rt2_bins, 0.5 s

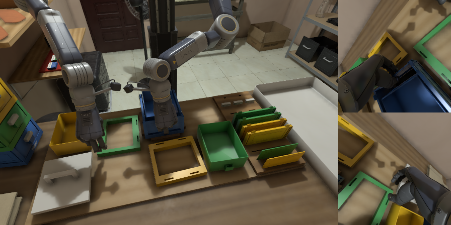R 546 -330 106, -20 0 -98, 98 -1 -20, 34, tips 15 22 125, 24 71 125, 6 71 126, -10 40 66, -21 39 59. L 505 -108 81, -35 12 -93, -93 4 36, 0, tips 14 -37 124, 24 -52 125, 5 -51 125, -10 -43 55, -22 -41 51. Base. Camera 980 -164 627, -70 12 -70, 19 98 -2

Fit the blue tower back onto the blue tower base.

0 128 128 128 128 128 128 164 128 128 128 128 128 128 128 128 128 128 128 128 128 128 128 129 128 126 128 128 128 251 127 143 133 130 121 130 128 121 131 128 128 128 128 128 128 128 128 128
